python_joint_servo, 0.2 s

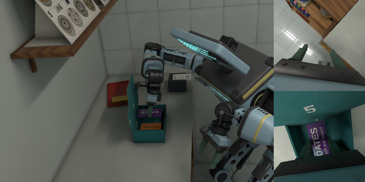R joints 139 47 -96 123 91 -92 103, 462 -207 933, 20 -10 -97, -46 -89 0, 52. L joints 150 73 -95 136 90 -88 62, 432 302 994, 41 0 -91, -1 -100 0, 77. Torso joints 332. Base. Camera 935 1164 1862, -26 -84 -48, -93 35 -11
right.servo_j([2.426, 0.822, -1.675, 2.151, 1.580, -1.608, 1.791])
right.gripper.move(0.052)
left.servo_j([2.621, 1.273, -1.652, 2.368, 1.569, -1.540, 1.088])
left.gripper.move(0.077)
torso.move(0.332)
base.move(0.000, 0.000, 0.000)

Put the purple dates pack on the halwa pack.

right.servo_j([2.371, 0.825, -1.735, 2.167, 1.496, -1.547, 1.811])
right.gripper.move(0.049)
left.servo_j([2.620, 1.274, -1.653, 2.368, 1.568, -1.539, 1.088])
